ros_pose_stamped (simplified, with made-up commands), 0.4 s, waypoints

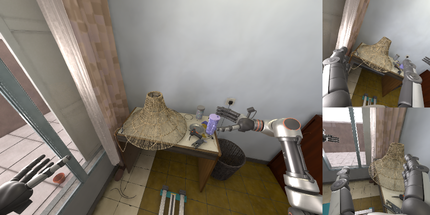R 644 -228 383, 22 97 -7, 97 -21 10, 126, tips 0 -75 145, 23 74 147, 0 74 147, -23 74 147. L 300 444 372, 99 -7 -7, -4 -91 41, 126, tips 0 76 145, 23 -74 147, 0 -74 147, -23 -74 147. Base. Head 9 33. Camera 139 15 758, 83 13 -54, 16 -99 0
right_pose: {position: {x: 0.6443, y: -0.2279, z: 0.3831}, orientation: {x: -0.548, y: -0.485, z: -0.554, w: 0.398}}
right_gripper: {position: 0.1261}
right_thumb: {thumb_x: 0.0000, thumb_y: -0.0753, thumb_z: 0.1451}
right_index: {index_x: 0.0230, index_y: 0.0736, index_z: 0.1467}
right_middle: {middle_x: 0.0000, middle_y: 0.0736, middle_z: 0.1467}
right_ring: {ring_x: -0.0230, ring_y: 0.0736, ring_z: 0.1467}
left_pose: {position: {x: 0.2998, y: 0.4441, z: 0.3723}, orientation: {x: 0.720, y: 0.128, z: 0.660, w: 0.169}}
left_gripper: {position: 0.1261}
left_thumb: {thumb_x: 0.0000, thumb_y: 0.0758, thumb_z: 0.1449}
left_index: {index_x: 0.0230, index_y: -0.0741, index_z: 0.1465}
left_middle: {middle_x: 0.0000, middle_y: -0.0741, middle_z: 0.1465}
left_ring: {ring_x: -0.0230, ring_y: -0.0741, ring_z: 0.1465}
base: {forward: 0.0000, left: 0.0000, turn_left: 0.000}
head: {pan: 0.161, tilt: 0.575}

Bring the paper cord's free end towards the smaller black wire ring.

right_pose: {position: {x: 0.6434, y: -0.2284, z: 0.3838}, orientation: {x: -0.547, y: -0.485, z: -0.554, w: 0.398}}
left_pose: {position: {x: 0.2990, y: 0.4438, z: 0.3729}, orientation: {x: 0.720, y: 0.128, z: 0.661, w: 0.169}}
base: {forward: 0.0954, left: -0.0060, turn_left: 0.072}
